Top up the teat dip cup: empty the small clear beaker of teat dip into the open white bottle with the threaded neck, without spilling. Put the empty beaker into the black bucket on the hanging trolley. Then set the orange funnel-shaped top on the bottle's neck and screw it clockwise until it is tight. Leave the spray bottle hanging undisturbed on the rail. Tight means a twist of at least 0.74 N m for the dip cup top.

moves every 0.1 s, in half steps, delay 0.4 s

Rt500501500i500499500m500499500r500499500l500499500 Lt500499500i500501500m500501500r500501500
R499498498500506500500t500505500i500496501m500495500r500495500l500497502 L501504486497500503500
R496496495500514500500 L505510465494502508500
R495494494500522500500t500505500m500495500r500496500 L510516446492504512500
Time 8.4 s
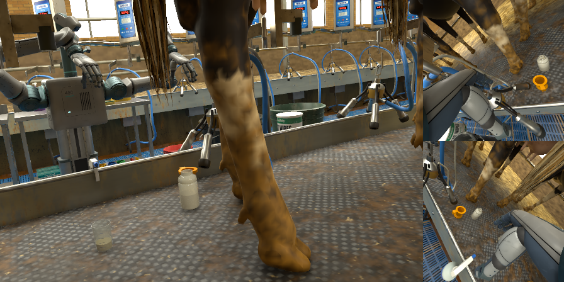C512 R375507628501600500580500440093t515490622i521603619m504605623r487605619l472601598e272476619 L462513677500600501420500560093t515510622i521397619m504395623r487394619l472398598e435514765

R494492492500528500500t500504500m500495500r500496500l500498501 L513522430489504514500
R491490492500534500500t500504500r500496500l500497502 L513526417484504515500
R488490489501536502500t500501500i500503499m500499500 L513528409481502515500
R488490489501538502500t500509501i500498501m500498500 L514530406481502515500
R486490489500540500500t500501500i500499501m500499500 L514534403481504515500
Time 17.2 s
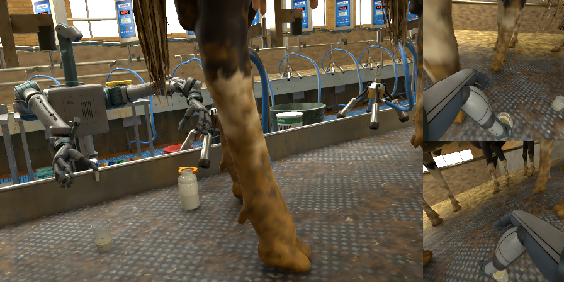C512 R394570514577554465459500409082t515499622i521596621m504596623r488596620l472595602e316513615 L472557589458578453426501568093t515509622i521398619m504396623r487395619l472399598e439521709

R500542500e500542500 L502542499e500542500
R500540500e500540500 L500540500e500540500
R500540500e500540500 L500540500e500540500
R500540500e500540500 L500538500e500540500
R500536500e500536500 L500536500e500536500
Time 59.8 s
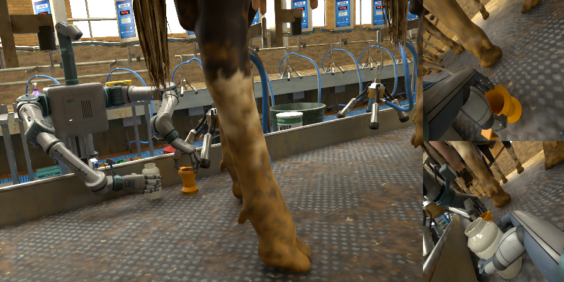C512 R426607614548524584587499451069t515502622i521588623m504584623r487585620l472587605e318550617 L462603618500600501406500533059t515492622i521418623m504417623r488421619l472410604e441528711

Lr500499500
hold
Ri500481499 Lt501493500i499500500m500502500r500498500
Lt501480498i499507500m500506499l500501500
Lt502469494i499514499m500509498
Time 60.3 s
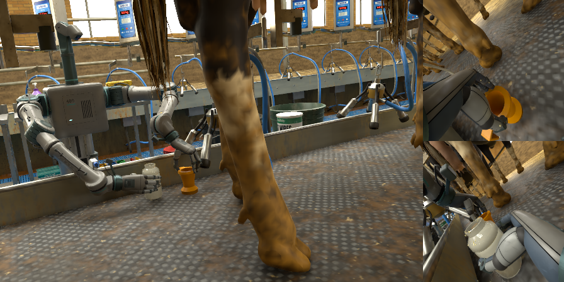C512 R426607614548524584587500451063t516505623i520583623m504583623r487584620l472580607e318550617 L462603618500600501406500533060t515493622i521420623m504416623r487424620l472407603e441528711

Lt502470493i500517498m500510498r500503499
Lt502470493i500520498m500512498r501507499l500497499
Rt499534492 Ll500495498
Ll500496499
Li499518498l499500500
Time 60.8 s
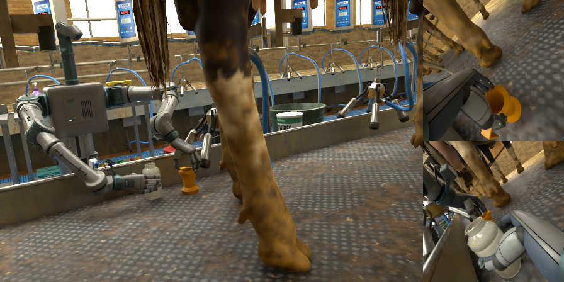C512 R426607614548524584587500451063t517506623i521584623m504583623r487584620l472578607e318550617 L462603618500600501406500533055t515488622i521419623m504417623r487422620l472408603e441528711

hold
L499488498500498500500t500469492m501511498l500501500
Rt498533492m501488498 L499464498
L495438497l500498499
L488420495503498500500l500496498e500474503
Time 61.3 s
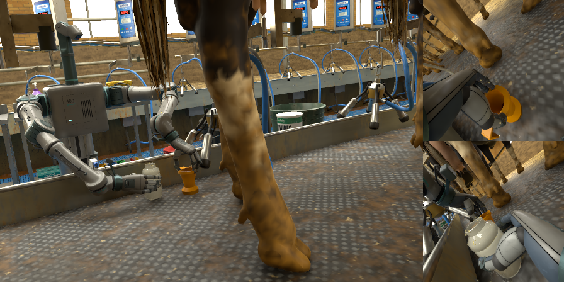C512 R426607614548524584587500451063t516506623i521584623m504583623r487584620l472578607e318550617 L462603618500600501406500533054t516488622i521420623m503418623r488424619l472404601e441528711

L475412492504494499500
L461408488506492498500
L447408486505490496500
L437414487502486493500t499470492l500499500e483458470
L426426488501482494500e479462465
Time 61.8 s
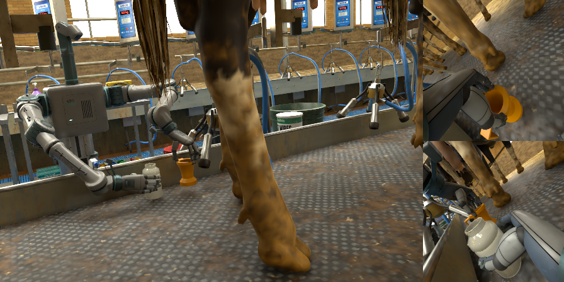C512 R426607614548524584587500451063t516506623i521584623m504584623r487584620l472578607e318550617 L460589617500600501405500531054t516488622i522421623m504418623r487424619l472402600e440522712

L417438490499480498500
L418452492498480501500
L427470496498482504500
L436484498497484505500t499470492r501506499l500501501
Rt497533492 L448490499498486507500e482484478
